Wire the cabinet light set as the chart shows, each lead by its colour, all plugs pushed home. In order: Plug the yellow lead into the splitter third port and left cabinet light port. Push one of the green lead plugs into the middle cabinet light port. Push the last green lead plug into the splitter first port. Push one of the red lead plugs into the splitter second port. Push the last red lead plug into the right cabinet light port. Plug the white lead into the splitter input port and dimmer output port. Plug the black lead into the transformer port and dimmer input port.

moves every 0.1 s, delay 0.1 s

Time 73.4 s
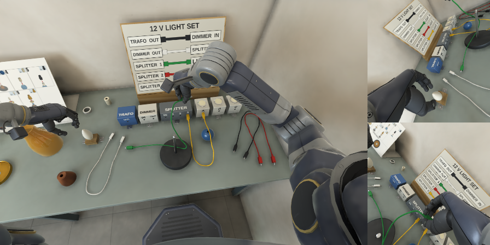C557 R499608343500600501453499588006t516535624i523556625m506557625r490542556l478542551e578598307 L397632327501600499446500416027t515475624i523432626m506432625r490460566l479461560e385604235

L547515498500484500500
L547516498500484500500
L547518498500483501500
L544522498500483501500
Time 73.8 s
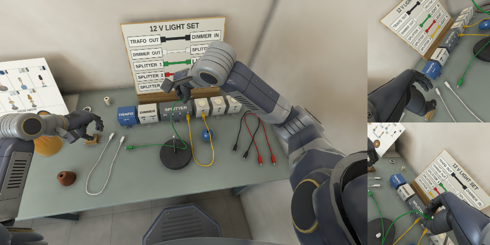C557 R499608343500600501453499588006t516535624i523556625m506557625r490542556l478542551e578598307 L418639326500600500468500405027t515475624i523432626m506432625r490460566l479461560e395614231

L540527497500483500500
L533533498500483500500e540524492
L527537499501484501500e538519491
L519533499500488501500e530513491
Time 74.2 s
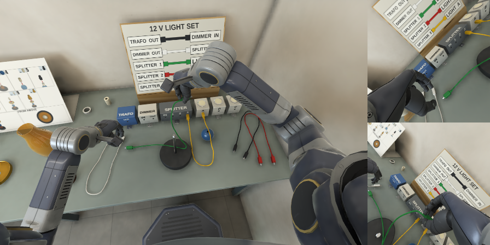C557 R499608343500600501453499588006t516535624i523556625m506557625r490542556l478542551e578598307 L434653326500600500493500400027t515475624i523432626m506432625r490460566l479461560e411626229

L511525498500492501500
L505514498500495500500
L501505499500498500500
hold
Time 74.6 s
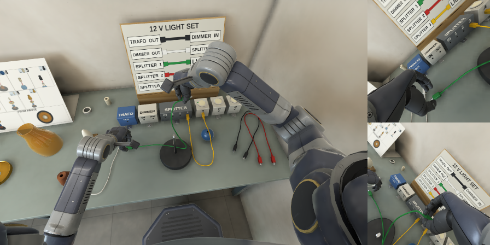C557 R499608343500600501453499588006t516535624i523556625m506557625r490542556l478541551e578598307 L439662326500600500505500400027t515475624i523432626m506432625r490460566l479461560e420629226

hold
hold
L505508500
L509516501t500499500i500501500
L508518501500499500500t500494499i500503499m500502499r500500499l500500499e497500502
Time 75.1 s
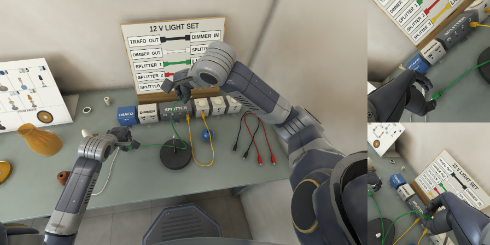C557 R499608343500600501453499588006t516535624i523556625m506557625r490542556l478541551e578598307 L440665326500600500504500400027t515475624i523432626m506432625r490460566l479461560e421630226

L505516501t500498500i500502500m500502500r499500500e490497503
L503511500t500495499i500503500m500502500r500500499e492497502
L501506499t500499500m500502500r500500501e497499500
Lt500497500i500505500m500504500l500500501
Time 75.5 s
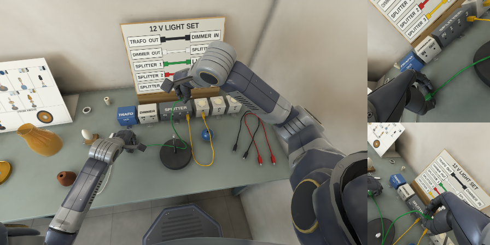C557 R499608343500600501453499588006t516535624i523556625m506557625r490542556l478542551e578598307 L442671327500600500505500400021t515470624i523435625m506434625r490460566l479461559e418629227

Li500505500m500504500
L500502499t500497501i500506500m500504501
Lt500497500i500506499m500504500
Lt500496500i500506500m500505500
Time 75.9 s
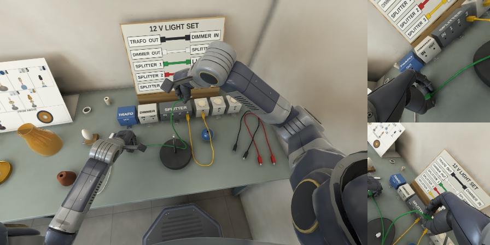C557 R499608343500600501453499588006t516535624i523556625m506557625r490542556l478542551e577598308 L442671327500600500505500400015t515469625i524440626m506438625r490460567l479461560e418629227

Lt500494500i500505500m500505500
Li500504500m500505500
Lt500499500i500505500m500500499
Lt501491497i499504499m500505498r500500499l500500499
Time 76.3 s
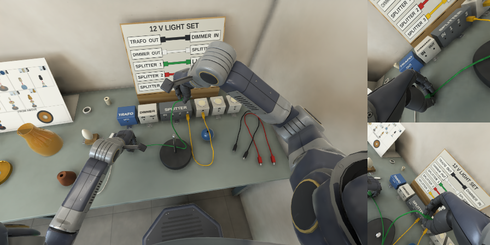C557 R499608344500600501453499588006t516535624i523556625m506557625r490542556l478542551e577598308 L442671327500600500505500400009t515468625i524445626m506442626r490460567l479461560e418629227

L499503499t501484495i498507497m499508497r500500497l501500497
Lt502480494i498507497m499509497
R500500500500499500500 L499501499t502481494r500500497l501499497
R505505505500494500500 L499494499r500500497l501500497
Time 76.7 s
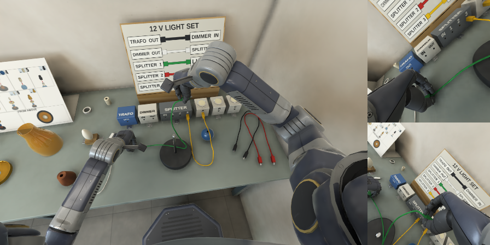C557 R499608344500600501453499588006t516535624i523556625m506557625r490542556l478542551e577598308 L442671327500600500505500400005t515466625i523448625m506444625r490460564l479461558e418629227

R511510512500488500500 L500484500501501500500r500500497
R516515517500481500500 L503469503501506500500t501486496i499506498m500507497r500500497l500500498
R520519520500477500500 L506458505500512500500r500500497l500500498
R521520522500476500500 L510457508499518500500l500500498
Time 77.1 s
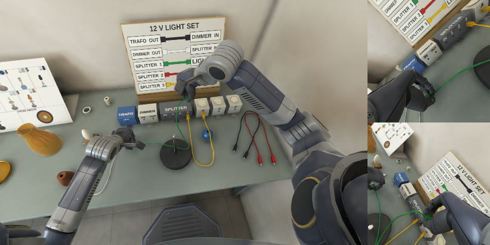C557 R503613348500600500438500578006t516535624i523556625m506557625r490542556l478541551e583601303 L442664327500600501502501400006t515466625i524447626m506443626r490460561l479461555e417629228

R521521523500475500500 L512462512500523500500r500499497l500499498
R522522521500475500500 L514472516500525500500
R523523518501475500500e506498497 L516482517500526500500t501484495i498507497m500508496l500499499
R527526513501475500500e505498498 L518490518500526499500t501482494i498508497m499509496r499499499l500499499
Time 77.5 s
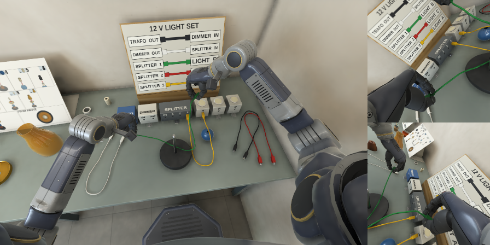C557 R513622358500600499413500550006t516535624i523556625m506557625r490542556l478542551e587602299 L447647333499600500469500405006t515466625i524447626m506443626r491460558l479460552e406623243

R531529508501475500500e503500498 L518495518500526499500t501481493m499510495
R533532500501477500500e503503495 L517498518501526500500i498508497r499499499l500499499
R534534494500479500500 L517500518501526500500r500499499
R534534490500480500500 L517501518500526499500r500498499
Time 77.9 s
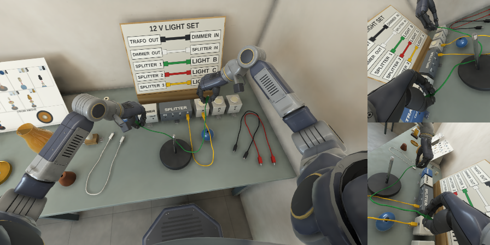C557 R526635362500600500401500516006t516535624i523556625m506557625r490542556l478541551e589602297 L455645341499600500434499425005t515466625i524447626m506443626r490459557l478459551e399613259

R534534489501481500500 L518501518500526499500
R533535489501481499500 L518501518500526500500
R530535491500483499500 L517501517501525500500
R518533499500489500500 L514501514501521499500
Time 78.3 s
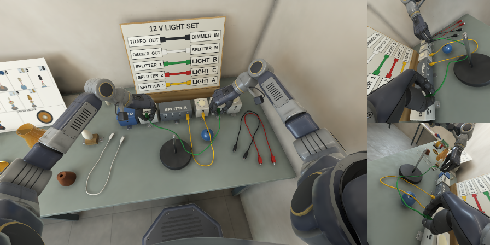C557 R541651358500600500401500487006t516535624i523556625m506557625r490542556l478541551e590605293 L463645350499600499410499456005t515466625i524447626m506443626r490457556l478459551e401605275

R506528508500495500500 L510501510500516500500e512486523
R499516512 L504500505500509500500
R497505511501500499500 Lt501483495i498507497m500509496
R498500505 Lt501486496i499506498m500508497
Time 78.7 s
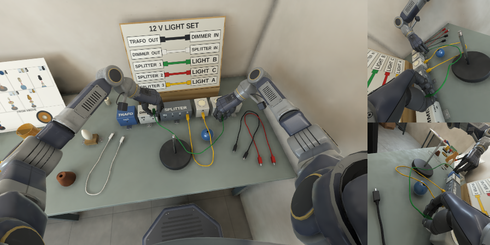C557 R545663360499600499403499476006t516535624i523556625m506557625r490542556l478541551e586604296 L468646355500600500402500480005t515466625i524447626m506443626r490457556l478459551e406600285

R500499501 L500499498501499500500
hold
hold
hold
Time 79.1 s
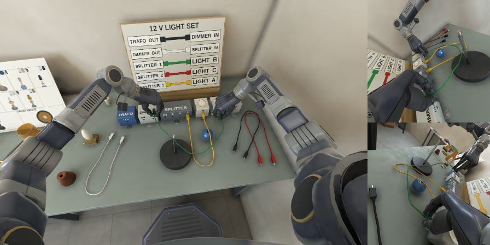C557 R545663362500600500403500476006t516535624i523556625m506557625r490542556l478541551e585604298 L468646355500600500402500479006t515466625i524447626m507443627r490457556l478459551e406600285

hold
hold
R498499498 L499499498
hold
L499499499
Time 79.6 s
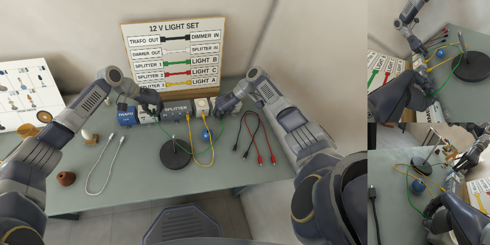C557 R545663362500600500403500476006t516535624i523556625m506557625r490542556l478541551e585604298 L468646355500600500402500479006t515466625i524448626m507443627r490457556l478459551e406600284

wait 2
Rt501519494i499491497m500491496
R499500501499498500500t502522492i498490496m499489495
R498500503498497500500t502523491r500501500
R498500504i498489495m499488494
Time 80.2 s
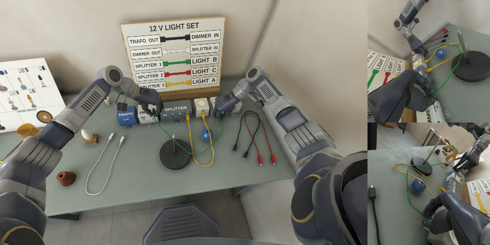C557 R545664362500600499403500475006t516536624i524556625m506557626r490542556l478541551e585603299 L468645355500600500402500479006t515466625i524448626m507443627r490457556l478459551e406600284

R499499504t502523491
R500498503
R501497501
R501498501
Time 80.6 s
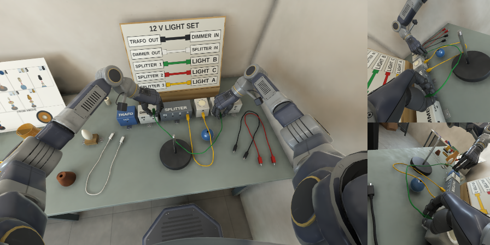C557 R544664364500600498403500474006t516536624i524556625m506557625r490543556l478542551e582601302 L468645355500600500402500479006t515466625i524447626m507443627r490457556l478459551e406600284

R500499503
R499499504
R499498505
R499498506
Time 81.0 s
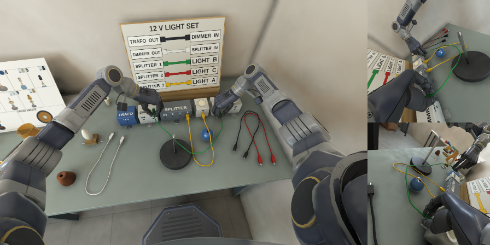C557 R544664365500600498404499474006t517536624i524556625m506557626r490543556l478542551e582601303 L468645355500600500402500479006t515466625i524447626m507443627r490457556l478459551e406600285

R499498507
R500498508
R500498509
R500498510
